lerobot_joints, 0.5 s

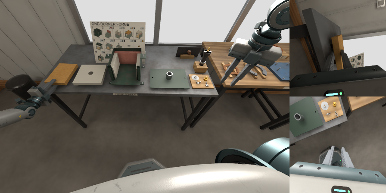R joints 138 82 -125 128 -77 96 87, 405 -446 987, 0 0 -100, -67 -74 0, 29. L joints 64 59 -107 70 -94 -32 93, 791 501 767, 95 -25 -15, 15 -4 99, 27. Torso joints 632. Base. Camera 126 -14 1348, 59 -11 -80, -19 -98 0
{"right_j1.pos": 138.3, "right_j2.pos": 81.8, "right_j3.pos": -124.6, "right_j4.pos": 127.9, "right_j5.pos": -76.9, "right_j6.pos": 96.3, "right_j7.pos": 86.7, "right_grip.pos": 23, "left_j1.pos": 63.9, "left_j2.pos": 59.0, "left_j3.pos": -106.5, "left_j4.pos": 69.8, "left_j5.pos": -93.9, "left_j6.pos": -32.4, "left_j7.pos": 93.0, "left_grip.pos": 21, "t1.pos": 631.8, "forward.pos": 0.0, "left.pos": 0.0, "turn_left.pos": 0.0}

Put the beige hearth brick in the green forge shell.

{"right_j1.pos": 138.4, "right_j2.pos": 81.9, "right_j3.pos": -124.6, "right_j4.pos": 128.0, "right_j5.pos": -76.9, "right_j6.pos": 96.5, "right_j7.pos": 86.8, "right_grip.pos": 23, "left_j1.pos": 63.1, "left_j2.pos": 59.3, "left_j3.pos": -106.0, "left_j4.pos": 70.1, "left_j5.pos": -93.9, "left_j6.pos": -34.5, "left_j7.pos": 92.4, "left_grip.pos": 0, "t1.pos": 632.1, "forward.pos": 0.0, "left.pos": 0.0, "turn_left.pos": 0.0}
